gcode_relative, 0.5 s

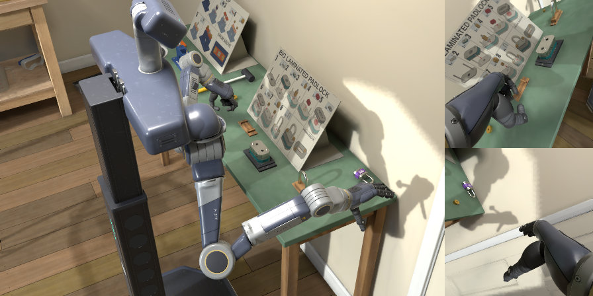R 496 -433 184, 50 -29 -82, 84 39 37, 96, tips 15 -12 123, 21 106 124, 4 106 125, -13 107 122, -28 104 102. L 372 316 97, 0 0 -100, -82 57 0, 14, tips 17 -26 106, 17 -67 107, 6 -43 74, -10 -40 65, -21 -39 59. Base. Camera -299 -1254 1346, 30 71 -64, 90 -42 -5

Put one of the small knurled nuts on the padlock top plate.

T2 G91 G1 X-7.7 Y36.9 Z-4.1 A0.2 B0.1 C-6.4 S15.0
T2 M100 (thumb) 0.0 0.5 0.6
T2 M100 (index) 0.3 -0.3 0.8
